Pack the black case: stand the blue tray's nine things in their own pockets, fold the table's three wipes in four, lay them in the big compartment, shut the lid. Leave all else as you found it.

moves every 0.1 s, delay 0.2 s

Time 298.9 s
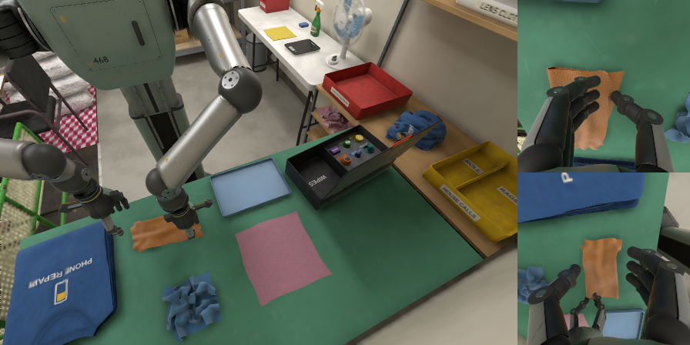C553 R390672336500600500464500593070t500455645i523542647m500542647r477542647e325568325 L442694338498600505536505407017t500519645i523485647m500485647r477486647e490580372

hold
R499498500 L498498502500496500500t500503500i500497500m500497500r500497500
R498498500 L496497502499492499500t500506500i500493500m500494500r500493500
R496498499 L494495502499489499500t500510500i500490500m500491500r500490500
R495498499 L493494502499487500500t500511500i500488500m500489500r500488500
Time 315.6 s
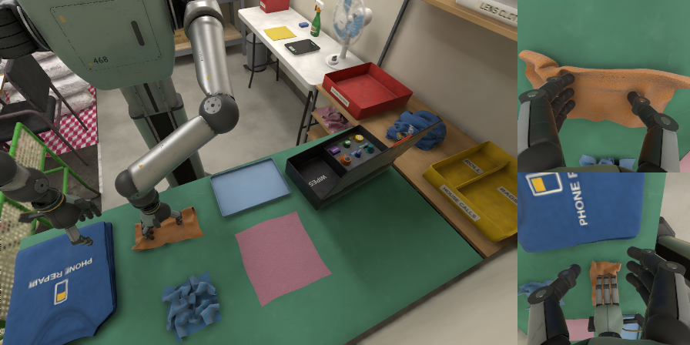C553 R373666326500600500464500593070t500455645i523542647m500542647r477542647e308564331 L417701341498600499593502538088t500550646i523444647m500444647r477443647e476597373

L506502503t500516496i500497499m500501500r500503500
Li500501500
L504501503t500510498
Lt500507499i500503501
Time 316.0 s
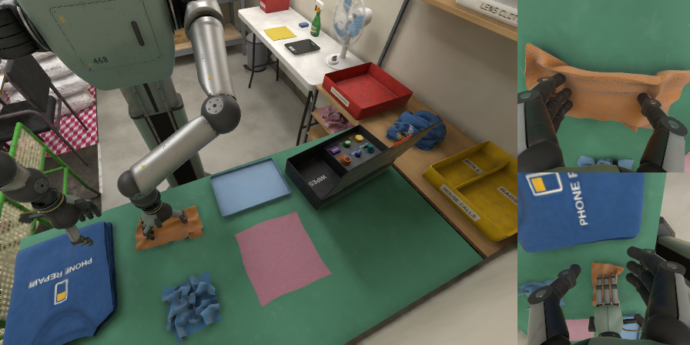C553 R374666326500600500464500593070t500455645i523542647m500542647r477542647e308564331 L418701342498600499593502538101t500562643i523437645m500444646r477444646e477597373

L503501502t500504500i500504501m500499501r500500501
Lt500500501i500503501m500502501r500502501
Lt500491503i500504501m500504501r500503501
Lt500487503i500505501m500506500r500505500
Lt500485502i500506501m500506500r500506500
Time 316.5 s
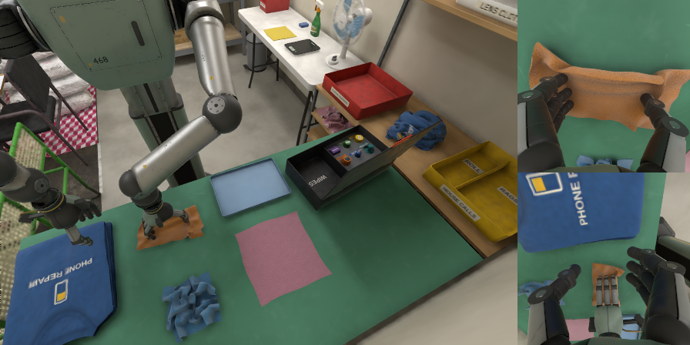C553 R373666326500600500464500593070t500455645i523542647m500542647r477542647e308564331 L419701342498600499593502538103t500565643i523441646m500445647r477445647e478597374

Lr500505500
Lt500490501
hold
L500497501500500500500t500495501i500502500
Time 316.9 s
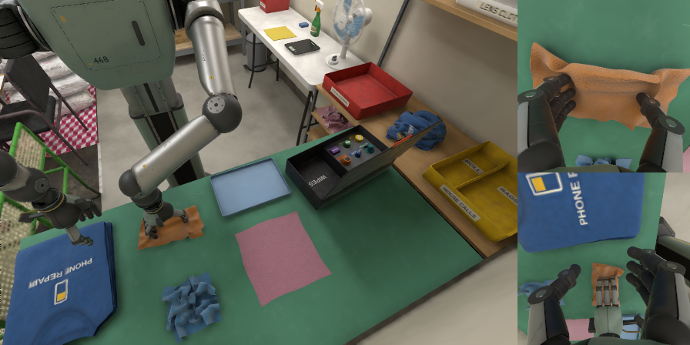C553 R374666326500600500464500593070t500455645i523542647m500542647r477542647e308564331 L419701342499600500593501538091t500558645i523445647m500450647r477449647e478597373

L500494501
L500488501t500498500
L501481501t500502500i500500499m500495500r500496500
L501477501t500505500i500497500m500493500r500493500
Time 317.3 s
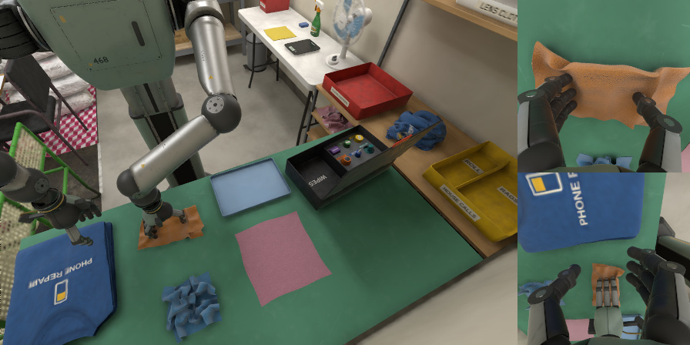C553 R374666326500600500464500593070t500455645i523542647m500542647r477542647e308564331 L419699342499600500593501537085t500553646i523447647m500451647r477450647e478596373

L500479500t500505500
Lt500503499
hold
L501499501i500501500m500500499r500501500
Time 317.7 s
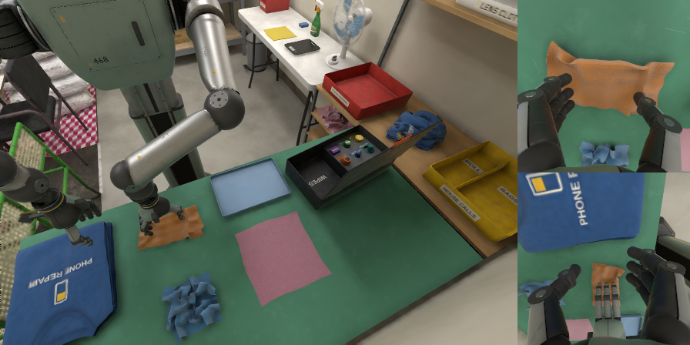C553 R374666326500600500464500593070t500455645i523542647m500542647r477542647e308564331 L419691342499600499593501538093t500556646i523445647m500445647r477445647e480592372

L502495499t500503500i500498500m500498500r500498500e500494498
L503490497e500485495
L505483495e502482495
L506477493t500501500m500499500e504482496
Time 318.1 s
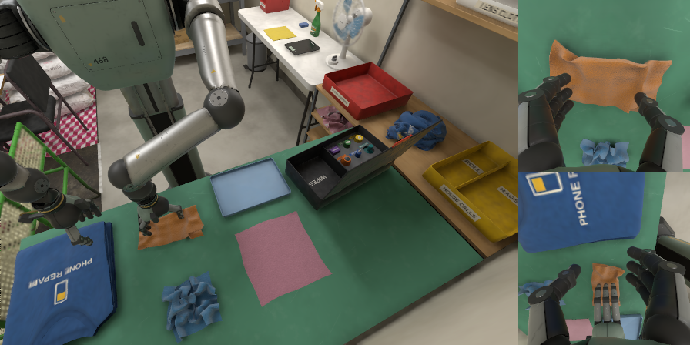C553 R374666326500600500464500593070t500455645i523542647m500542647r477542647e308564331 L420689341499600500593501538097t500558645i523444647m500444647r477444647e480589371

L507475491e504479496
L508475491e503475495
L507478493e502477496
L505484495
